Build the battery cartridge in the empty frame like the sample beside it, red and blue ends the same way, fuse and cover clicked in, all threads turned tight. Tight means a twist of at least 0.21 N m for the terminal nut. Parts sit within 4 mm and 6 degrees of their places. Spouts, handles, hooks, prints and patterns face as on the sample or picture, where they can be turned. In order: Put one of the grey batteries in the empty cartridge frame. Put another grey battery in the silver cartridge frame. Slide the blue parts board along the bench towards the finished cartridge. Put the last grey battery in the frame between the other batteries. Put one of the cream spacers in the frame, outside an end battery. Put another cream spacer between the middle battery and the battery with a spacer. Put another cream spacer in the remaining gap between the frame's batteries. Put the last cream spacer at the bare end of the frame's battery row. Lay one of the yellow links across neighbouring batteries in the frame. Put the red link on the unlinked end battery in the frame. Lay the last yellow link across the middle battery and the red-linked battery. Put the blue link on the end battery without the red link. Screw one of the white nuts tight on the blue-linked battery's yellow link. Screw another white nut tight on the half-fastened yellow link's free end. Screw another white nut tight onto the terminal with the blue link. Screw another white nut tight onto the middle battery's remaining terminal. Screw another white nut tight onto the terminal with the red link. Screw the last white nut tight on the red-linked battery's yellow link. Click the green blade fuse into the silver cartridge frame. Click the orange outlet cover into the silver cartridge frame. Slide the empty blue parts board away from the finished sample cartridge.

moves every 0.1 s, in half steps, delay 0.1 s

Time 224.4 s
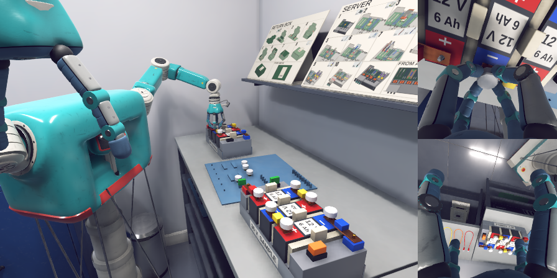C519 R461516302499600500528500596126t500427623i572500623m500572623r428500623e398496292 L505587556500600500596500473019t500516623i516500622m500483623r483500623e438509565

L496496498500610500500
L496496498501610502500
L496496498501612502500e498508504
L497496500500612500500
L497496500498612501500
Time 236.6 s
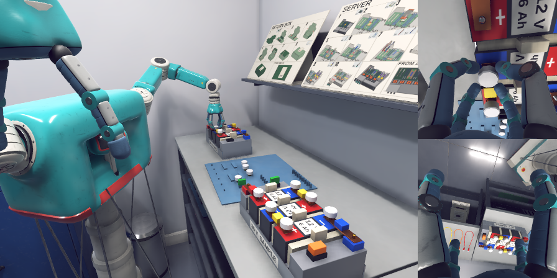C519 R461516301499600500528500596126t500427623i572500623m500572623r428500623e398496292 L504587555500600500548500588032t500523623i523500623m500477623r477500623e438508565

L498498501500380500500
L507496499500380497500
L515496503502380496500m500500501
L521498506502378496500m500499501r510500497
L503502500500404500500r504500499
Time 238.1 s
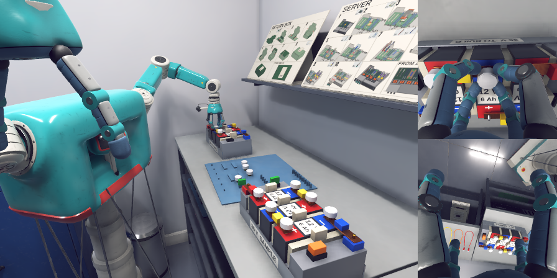C519 R461516301499600500528500596126t500427623i572500623m500572623r428500623e398496292 L504587555500600500414500552025t500519623i520500624m500480624r480500624e438507564

Lt500499500i494500500
Lt500495497i492500496m500510496r509500496
Lt500485492i479500488m500524487r523500488
Lt500479487i472500480m500531480r531500481
Lt500480488i473500481m500530481r529500482
L500498500500524500500i474500482e500508503
L500496500500568500500t500481489
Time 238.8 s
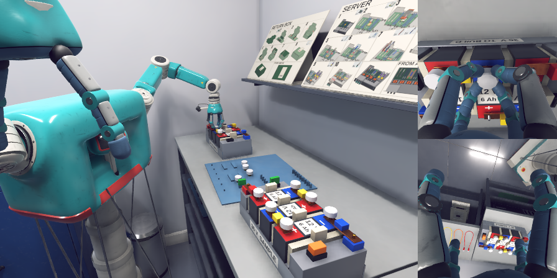C519 R461516301499600500528500596126t500427623i572500623m500572623r428500623e398496292 L504587555500600500414500552020t500516623i515500623m500482623r482500623e438507564

L500496500500600500500
L500496500500610500500
L500496500500610500500
L502496499500610500500t500479486i471500479m500532478r531500479
L500496497501612502500t500476485i468500476m500535475r534500476
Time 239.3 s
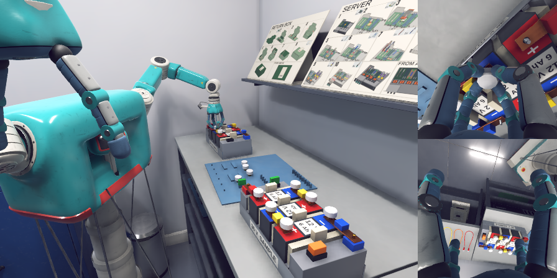C519 R461516302499600500528500596126t500427623i572500623m500572623r428500623e398496292 L504587556500600500480500598019t500516623i515500623m500483623r482500623e438508564

L500496497501612502500t500474482i465500472m500537471r537500472
L500496497498612501500e498508504
L499496496498612501500
L499496496500612500500r536500473
L496496495500612500500
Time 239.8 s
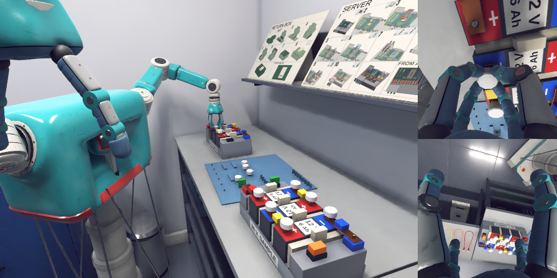C519 R461516302499600500528500596126t500427623i572500623m500572623r428500623e398496292 L505587556500600500573500568019t500515623i515500623m500483623r482500623e438509565

L496496495500612500500
L496496495501612502500
L496496495501612502500
L495496497500610503500
L495496497498610501500
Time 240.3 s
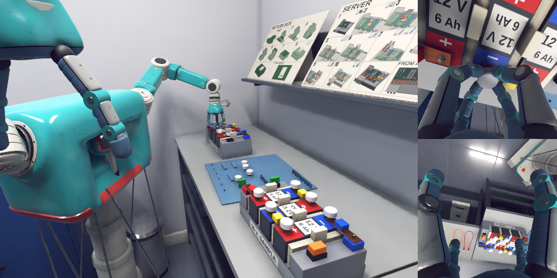C519 R461516302499600500528500596126t500427623i572500623m500572623r428500623e398496292 L505587556500600501596500473019t500515623i515500623m500483623r482500623e438509565

L495496497498612501500e497504503
L493496498500612500500
L493496498501612502500
L494496499501612502500
L494496499500610503500
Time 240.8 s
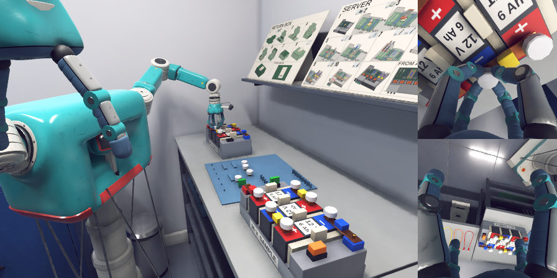C519 R461516302499600500528500596126t500427623i572500623m500572623r428500623e398496292 L505587555500600500528500404019t500515623i515500623m500483623r483500623e438509565

L494494499500610503500
L496494501500612500500e497506503
L496496501500612500500
L496494501500610500500
L496494501501610502500
